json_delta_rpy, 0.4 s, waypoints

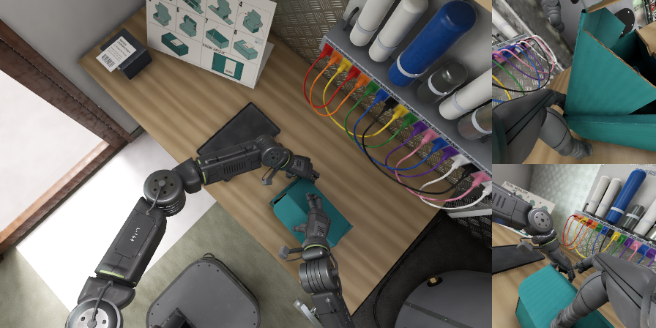R 557 51 166, 10 38 -92, 93 30 23, 81, tips 13 -11 103, 20 89 104, 5 90 105, -8 33 56, -18 33 50. L 653 120 47, 1 -17 -99, -56 82 -14, 58, tips 13 -4 105, 19 -75 105, 5 -75 105, -8 -33 55, -17 -32 50. Base. Camera 402 118 1059, 16 15 -98, 70 -72 0

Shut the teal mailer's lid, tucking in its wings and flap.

{"right": {"position": {"x": 6.1, "y": -0.2, "z": -29.0}, "rotation": {"roll": 0.6, "pitch": 5.7, "yaw": 0.0}, "thumb": {"thumb_x": -0.5, "thumb_y": -0.3, "thumb_z": 0.0}, "index": {"index_x": -0.1, "index_y": 0.1, "index_z": 0.4}, "middle": {"middle_x": 0.0, "middle_y": 0.2, "middle_z": 0.0}, "ring": {"ring_x": 0.0, "ring_y": 0.0, "ring_z": -0.1}, "little": {"little_x": 0.2, "little_y": -0.1, "little_z": 0.1}}, "left": {"position": {"x": 0.0, "y": -0.2, "z": 0.1}, "thumb": {"thumb_x": 0.2, "thumb_y": -0.8, "thumb_z": -0.1}, "index": {"index_x": 1.0, "index_y": 1.0, "index_z": 0.0}, "middle": {"middle_x": 0.0, "middle_y": 0.9, "middle_z": 0.0}, "ring": {"ring_x": 0.0, "ring_y": 0.0, "ring_z": -0.1}, "little": {"little_x": -0.3, "little_y": -0.5, "little_z": -0.2}}, "base": {"forward": 0.3, "left": 0.0, "turn_left": 0.0}}
